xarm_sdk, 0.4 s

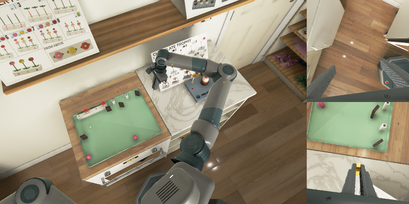R 463 -538 1015, 9 19 -98, 85 -52 -2, 11. L 559 554 1072, 0 0 -100, 0 -100 0, 128. Base. Camera 119 8 2063, 25 -38 -89, -85 -52 -2
right.set_servo_cartesian([463.3, -537.9, 1014.9, -178.8, -11.9, 58.4])
right.set_gripper_position(71)
left.set_servo_cartesian([559.4, 553.6, 1071.7, -180.0, 0.1, 0.0])
left.set_gripper_position(850)
base.move(0.0, 0.0, 0.0)

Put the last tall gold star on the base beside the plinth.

right.set_servo_cartesian([405.8, -635.9, 1014.4, -178.5, -11.5, 57.8])
right.set_gripper_position(50)
left.set_servo_cartesian([559.5, 553.7, 1071.6, -180.0, 0.1, 0.0])
base.move(0.1, 0.0, 0.0)
